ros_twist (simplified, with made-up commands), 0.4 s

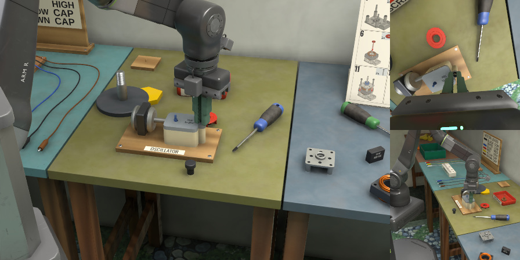R 144 -492 75, 0 0 -100, -88 -48 0, 8. Base. Camera -702 -4 700, 73 -40 -56, -49 -87 -1

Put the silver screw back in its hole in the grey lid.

twist: {linear: {x: -0.001, y: -0.001, z: 0.000}, angular: {x: 0.00, y: 0.00, z: 0.00}}
gripper: {position: 0.023}
cmd_vel: {linear: {x: 0.000, y: 0.000}, angular: {z: 0.000}}
